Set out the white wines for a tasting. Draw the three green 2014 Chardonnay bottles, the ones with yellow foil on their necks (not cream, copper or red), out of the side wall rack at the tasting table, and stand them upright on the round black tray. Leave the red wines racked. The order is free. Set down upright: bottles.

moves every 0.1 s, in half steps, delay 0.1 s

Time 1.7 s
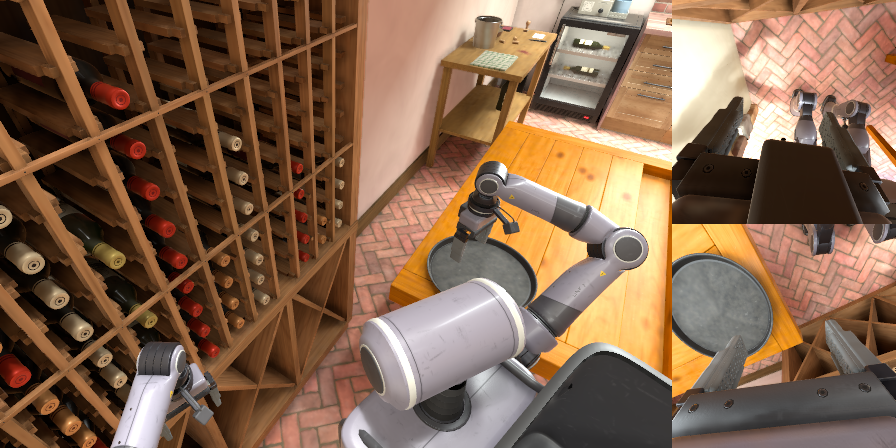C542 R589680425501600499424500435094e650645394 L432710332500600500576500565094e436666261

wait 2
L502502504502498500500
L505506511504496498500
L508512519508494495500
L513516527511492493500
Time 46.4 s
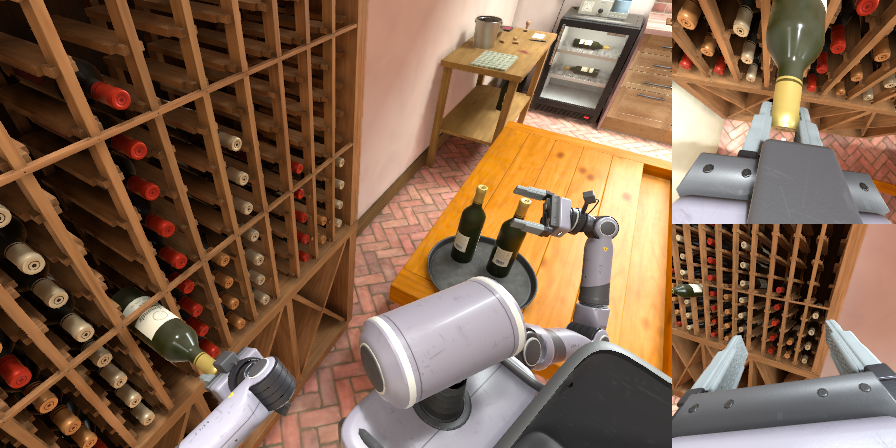C542 R616661448403486522525465590093e662722387 L446683342436565541555500584030e435664267

R389492462524474515500 L521496486e511478493
R387494462526474515500 L511496493
R389494460526476515500
R391496460526478513500
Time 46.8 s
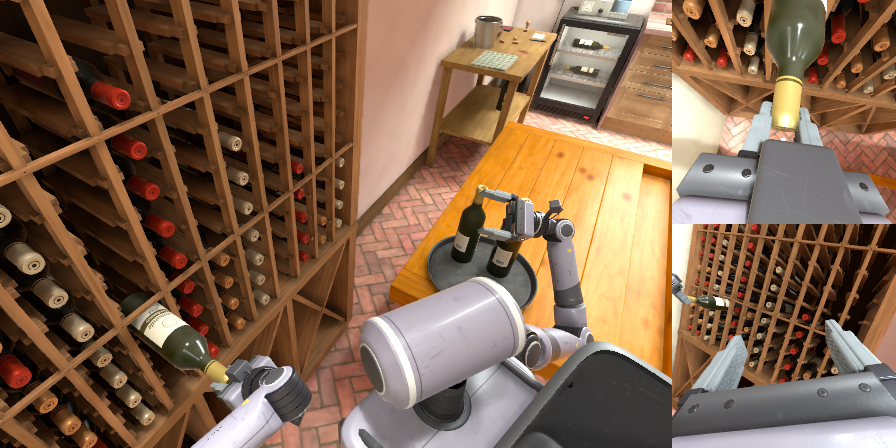C542 R593659440404472499513451586093e657727392 L452684338436565541554500584030e437660266

R393498460524478513500e476496541 L500496498
R393500458525480511500
R395502457525482509500
R394506455525484509500
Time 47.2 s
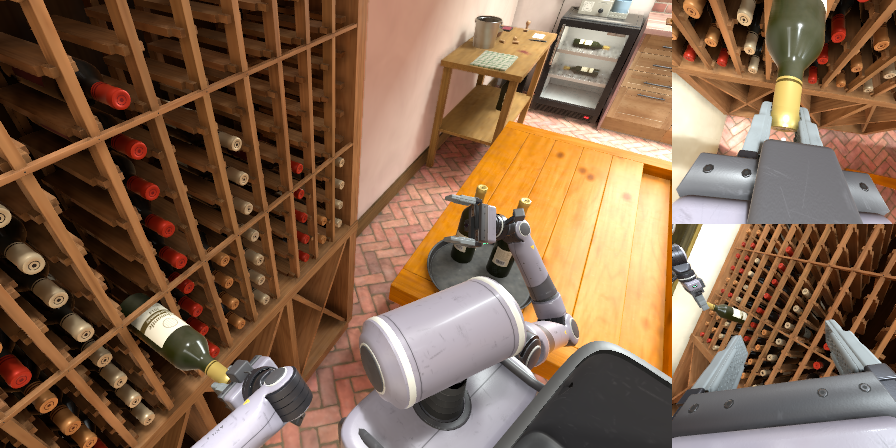C542 R570659431409465478505437578093e652727400 L452683338436565541554500584030e437660266

R394508453525486507500
R396510451525488505500e466468558
R396512453525490503500
R398516453525492503500
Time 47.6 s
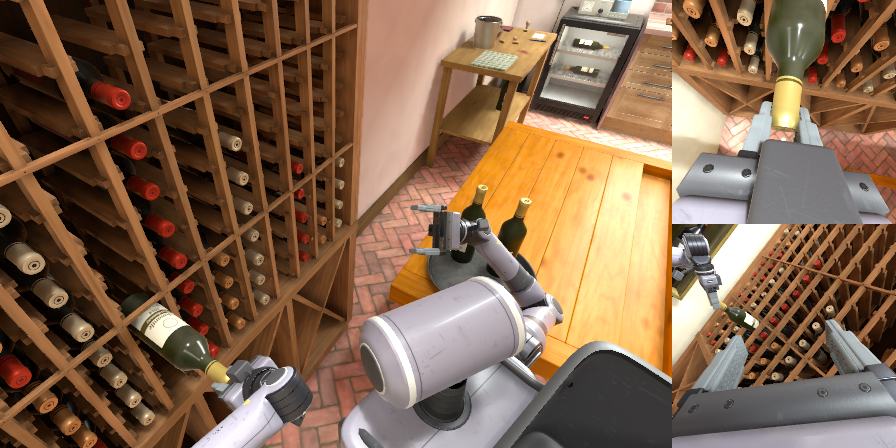C542 R548660421415465462501425566093e644722412 L452683338436565541554500584030e437660266

R398516451525496503500
R398518449524498501500
R398520447526498499500
R399524445526500499500
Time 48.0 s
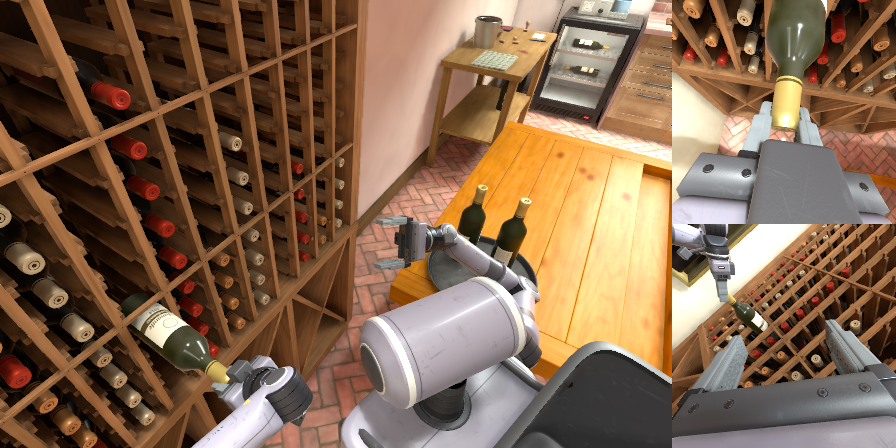C542 R526663410418470452501415552093e630720424 L452683338436565541554500584030e437660266

R399524445526502499500
R399524445524504499500
R398524447524504499500
R399526445524504497500
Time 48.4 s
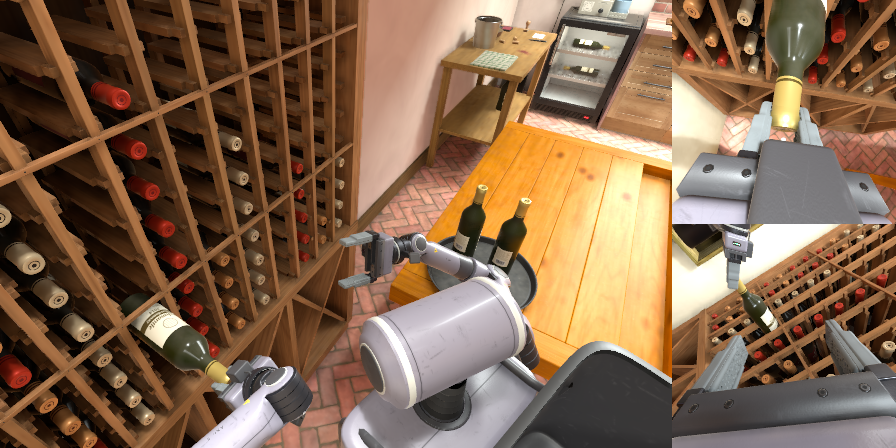C542 R505667398418479447501407535093e612717432 L452683338436565541554500584030e437660266

R399526445526504497500e411452518
R400526447526504499500e411448512
R398524447524504499500
R400524449524504497500
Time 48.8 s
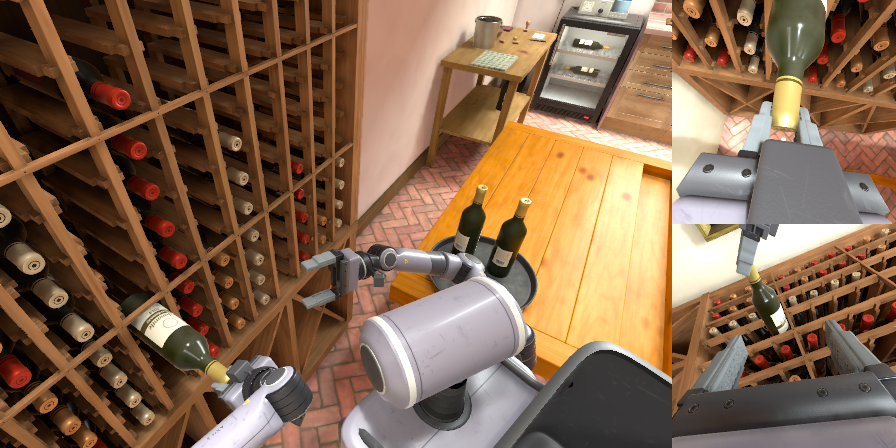C542 R485673386417489446501402518093e593708435 L452683338436565541554500584030e437660266

R404522450524504497500
R421520460520502500500
R443514472514502498500
R468508487
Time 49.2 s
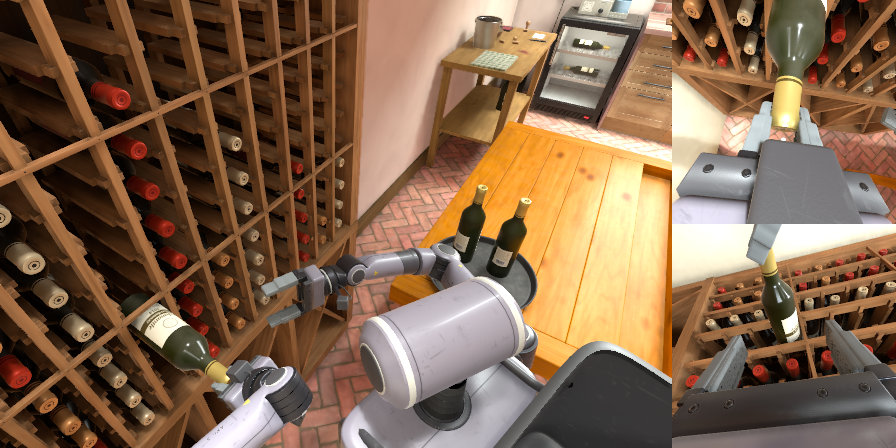C542 R466677375416498446500400502093e575699433 L452683338436565541555500584030e437660266

R488502497502502500500
hold
hold
hold
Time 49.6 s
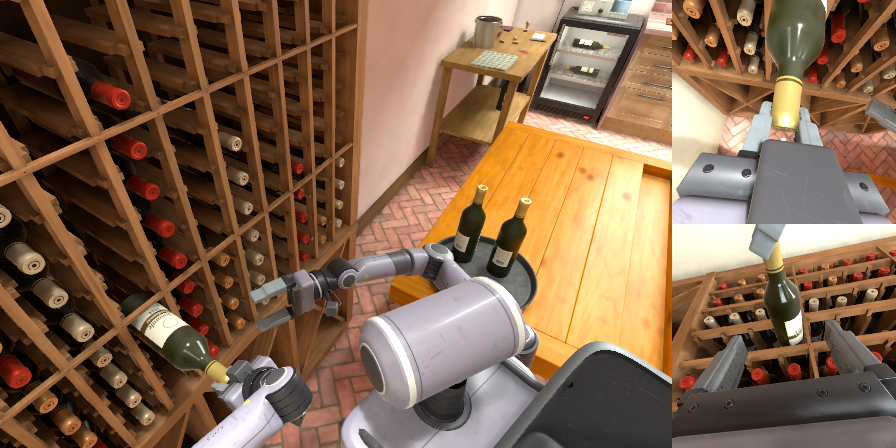C542 R462678373416500446500400499093e571697432 L452683338436565541555500584030e437660266

R500500500
L500496500
L502494500
hold
L502494500
hold
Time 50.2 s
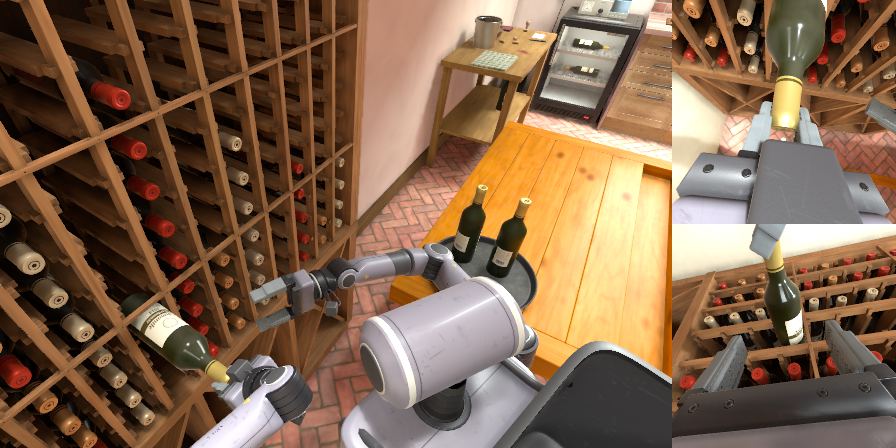C542 R461678373416500446500400499093e571697432 L452683338436565541554500584030e437659266

hold
R487500491
R470500479
R446500464
R428502454
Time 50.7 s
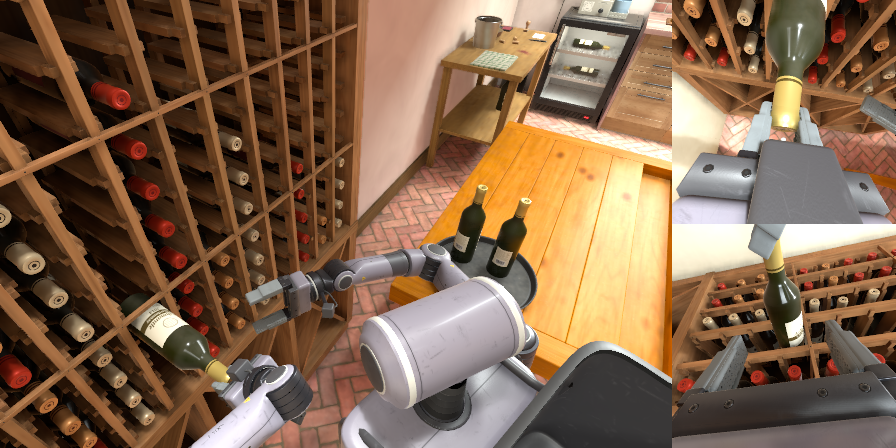C542 R458678371416500446500400499093e568697431 L452683338436565541554500584030e437659266

R418502447e422484452
R418502447
R426502452 L500496500
R433502457
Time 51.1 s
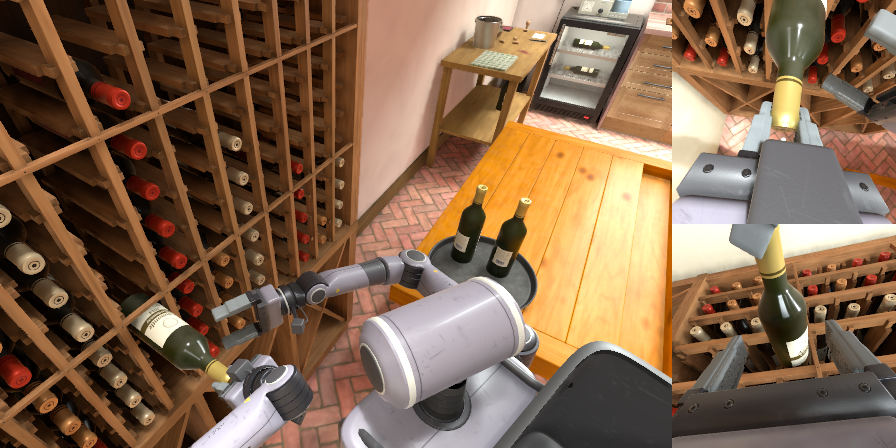C542 R442679361416500446500400499093e552694421 L452683338436565541554500584030e437659266

R442500464
R448500469
R463500478
R476500487
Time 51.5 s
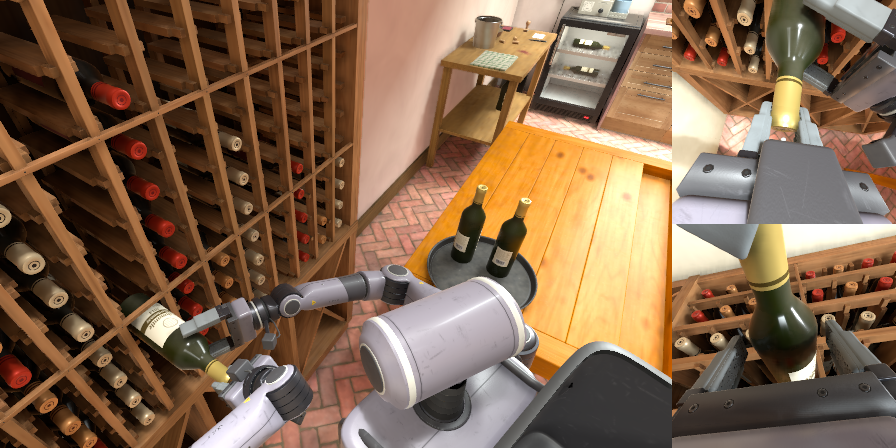C542 R430679353416500446500400499093e541696409 L452683338436565541554500584030e437659266

R489500495
hold
R500500500
R500500500498500500467
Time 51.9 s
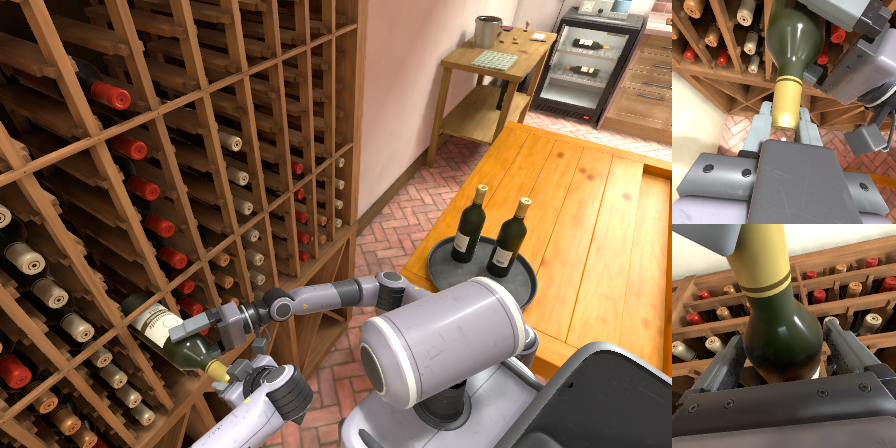C542 R426679351416500446500400499093e538697405 L452683338436565541554500584030e437659266

hold
R502500500500500500500
hold
hold
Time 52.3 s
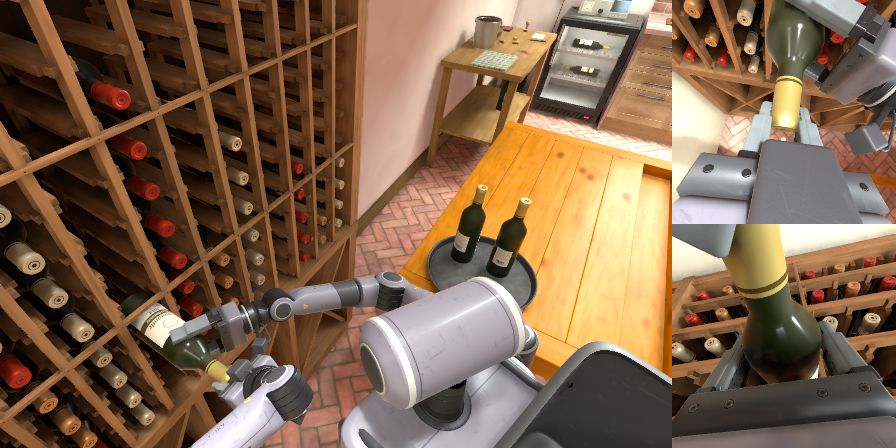C542 R426679351416500446500400500078e538697405 L452683338436565541554500584030e437659266

hold
hold
hold
L500496500502500502512
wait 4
